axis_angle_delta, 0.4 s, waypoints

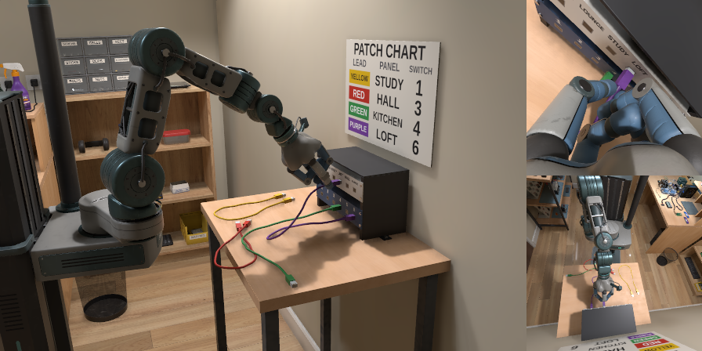R 609 -23 977, 61 7 -79, 12 -99 0, 2, tips 0 -9 158, -15 0 130, 0 12 159, 23 0 97. Base. Camera 234 -1149 1372, 18 94 -30, 98 -20 -4

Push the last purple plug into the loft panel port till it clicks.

position: 0.6 0.0 -0.1; gripper: 0.0; thumb: 0.0 2.0 -1.3; index: -0.3 0.0 -0.3; middle: 0.0 -2.1 -1.3; ring: 0.1 0.0 0.1
base: 0.0 0.0 0.0
